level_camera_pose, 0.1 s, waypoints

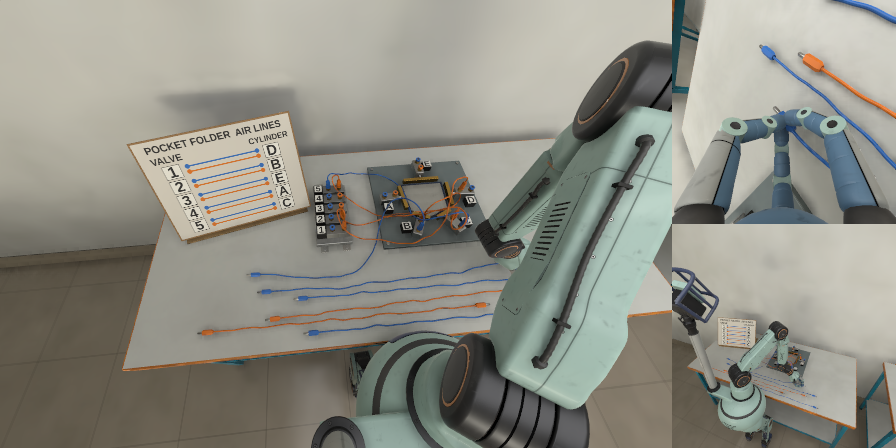R 539 707 289, 68 73 8, -72 69 -10, 2, tips 0 -6 142, 10 2 144, -10 2 144. Base. Head -5 60. Camera 1551, 0 87 50, 100 0 0
R635677322568573508428569490002t500500500i500500500m500500500 B500500500 E500500

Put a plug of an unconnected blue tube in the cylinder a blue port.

R627666325560580507421560486000t500506496i484496491m516495491 E498499
